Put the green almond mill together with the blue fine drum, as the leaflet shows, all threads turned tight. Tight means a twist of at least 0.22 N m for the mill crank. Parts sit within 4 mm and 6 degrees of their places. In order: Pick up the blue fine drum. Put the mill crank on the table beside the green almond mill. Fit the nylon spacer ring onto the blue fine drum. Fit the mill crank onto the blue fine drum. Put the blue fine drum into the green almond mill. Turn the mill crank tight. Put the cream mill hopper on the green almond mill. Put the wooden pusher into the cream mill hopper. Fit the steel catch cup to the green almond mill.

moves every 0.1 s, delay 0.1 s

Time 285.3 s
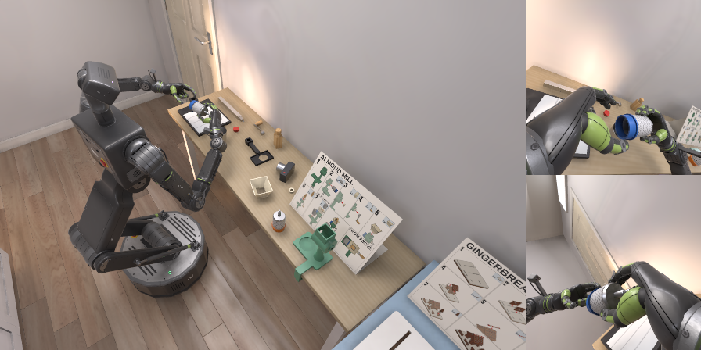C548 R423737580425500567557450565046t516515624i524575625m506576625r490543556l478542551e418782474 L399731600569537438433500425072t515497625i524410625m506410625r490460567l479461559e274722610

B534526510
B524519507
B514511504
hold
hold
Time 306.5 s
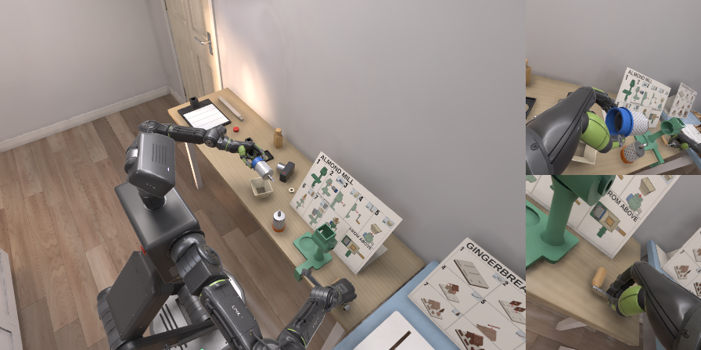C548 R567785357508599506583490555000t510539624i519553625m502554624r490543556l478542551e499708287 L492734479555538425419500441045t513485624i523424625m506425625r490457556l478458551e372724516

R499500500
hold
hold
Rt502516494i501490496m503492496
Rt501500500i500499500m500499500
Rt500498500i499502500m499502500
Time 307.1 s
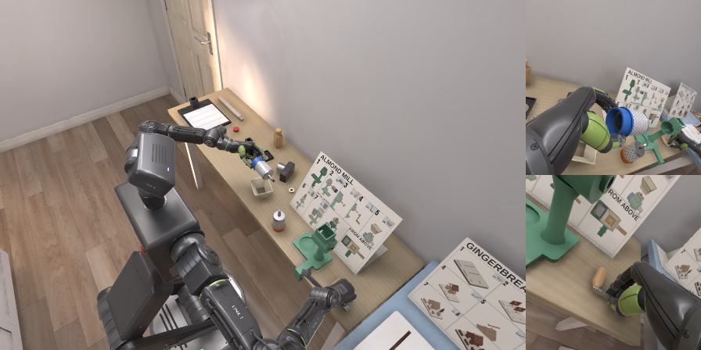C548 R567786357509599506583490555001t511538624i520553625m503554625r490543556l478542551e499708287 L491734479555538425419500441045t514485624i524424625m506426625r490457556l478458551e372724516

Rt500496500i498504500m498504500
Rt501490500i499514501m499511500r500499502l500499501
Rt503486500i502515500m501515500r500498506l500499503
Rt503491500i503511500m502510500r500498506l500499503
Rt503496500i503504499m503505500r500497504l501499506 Lt505466491
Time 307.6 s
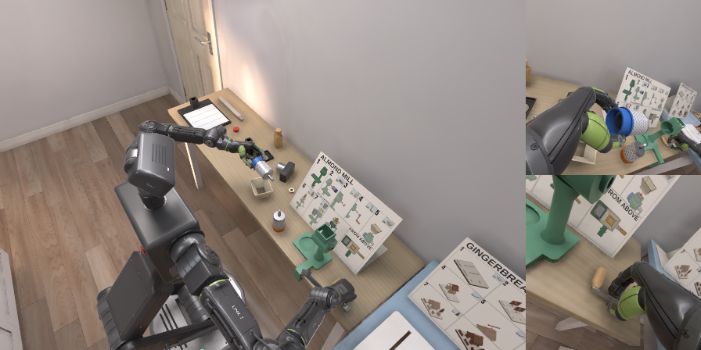C548 R567786357509599506583489555027t512525624i520567626m502567625r490541559l478541553e499708287 L491734479555538425419500441045t514485624i524424625m506426625r490457556l478458551e372724516

Rt502500500i503501500m503501500r500500504
Rm503500500l501499504
R499498500r500501503l500500502
R499496500
R499490499l500500501
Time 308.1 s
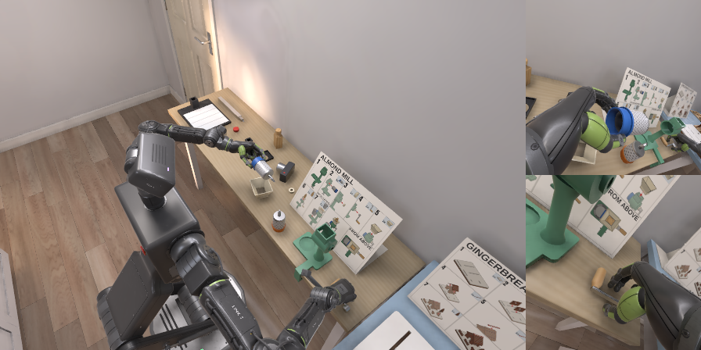C548 R567785357509599506583490555031t515524624i523570626m506569625r490540565l479540559e499708287 L491734479555538425419500441045t515485624i524424625m506426625r490457556l478458551e372724516

R498483499r500500501
R497480499
R497480499
R498485499
R499491500
